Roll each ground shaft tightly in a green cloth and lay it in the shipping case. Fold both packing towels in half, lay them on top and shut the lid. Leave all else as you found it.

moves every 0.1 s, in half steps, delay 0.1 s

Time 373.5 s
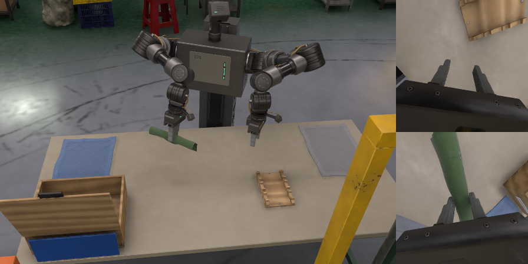C539 R482765574489598483454480413032e453683633 L573768575500600500456500410050e624680605

B500500499
B500500497
B501500494
B501500491
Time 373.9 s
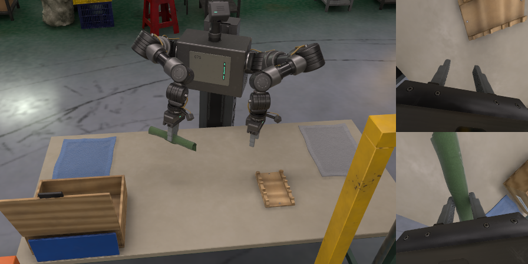C539 R481765575488598483454480414032e453683634 L572768574500600500456500410050e623680605

B501500489
B501500488
B502500486
B502500485
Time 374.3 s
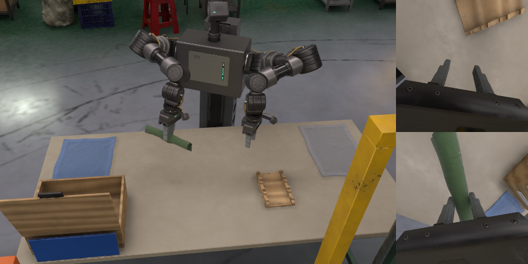C539 R476765576488598484451480415032e450683636 L567768573500600500453500412050e620680601

B502500484
B502500483
B502500483
B502500483
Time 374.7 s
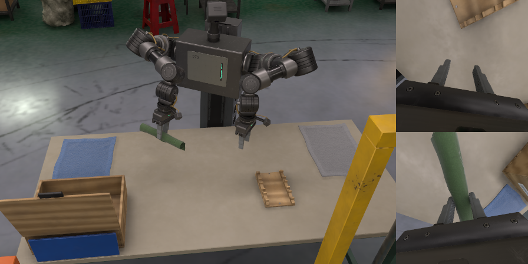C539 R469765578487598484447480418032e446683639 L559768570500600500448500414050e614680596

B502500484
B502500484
B502500486
B502500487
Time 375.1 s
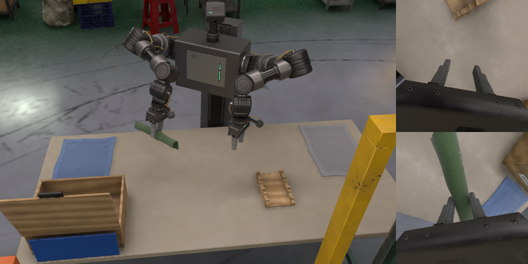C539 R463765580486598485443480420032e442683643 L552768568500600500444500417050e608680592

B501500489
B501500490
B501500493
B501500495
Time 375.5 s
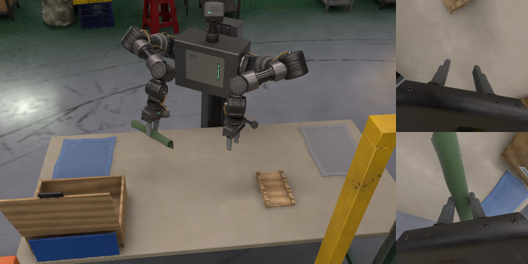C539 R458765582486598485440480422032e440683645 L547768567500600500442500419050e603680589

hold
hold
B500500498
B500500495
